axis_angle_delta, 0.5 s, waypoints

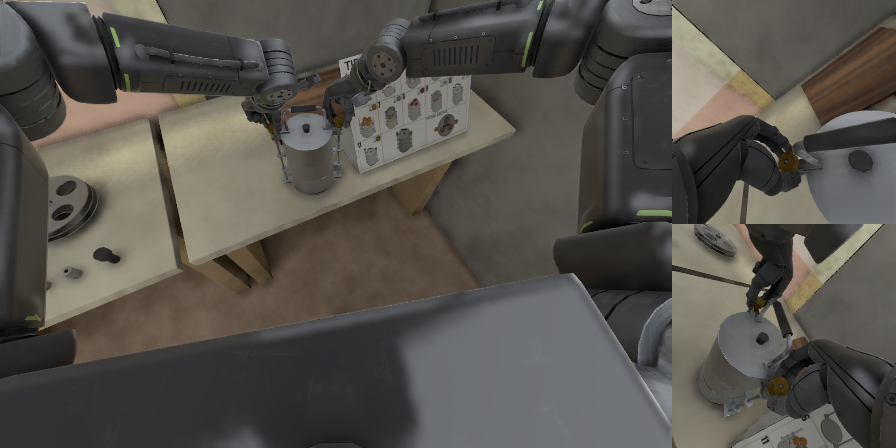R 597 -104 206, 0 0 -100, 73 68 0, 23, tips 13 21 105, 20 57 105, 5 57 105, -8 34 55, -18 32 49. L 602 53 205, 0 0 -100, -87 -49 0, 23, tips 13 -21 104, 20 -56 105, 5 -57 106, -8 -34 55, -18 -32 50. Base. Camera 118 -12 616, 45 -8 -89, -17 -98 0

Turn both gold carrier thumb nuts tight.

right position: -0.1 0.1 0.0; rotation: -0.01 0.01 -1.00 25.0; gripper: 0.3; thumb: 0.3 2.3 -0.7; index: -0.1 -1.0 -0.3; middle: 0.0 -1.0 -0.4; ring: 0.0 0.0 -0.2; little: 0.1 0.0 -0.1
left position: 0.0 0.1 0.1; rotation: 0.00 0.01 -1.00 25.6; gripper: 0.3; thumb: 0.2 -2.3 -0.8; index: -0.2 1.2 -0.4; middle: -0.1 1.2 -0.5; ring: 0.0 0.0 -0.2; little: 0.1 0.0 -0.2
base: 0.0 0.0 0.0
